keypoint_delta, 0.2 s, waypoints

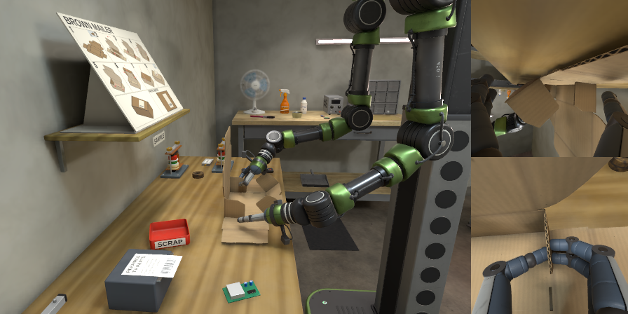R 10 466 1155, -65 76 1, 5 2 100, 0, tips 0 -6 128, 12 8 129, -12 8 130. L 96 469 887, -24 50 83, -96 -3 -26, 126, tips 0 89 137, 12 -88 138, -12 -87 138. Base. Camera 498, 0 28 96, 100 1 0

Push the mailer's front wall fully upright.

R501506500502501500503501500t500514492i500485493m500482485 L487500518501501501501501500t500501500i500500500m500500500 B500499500
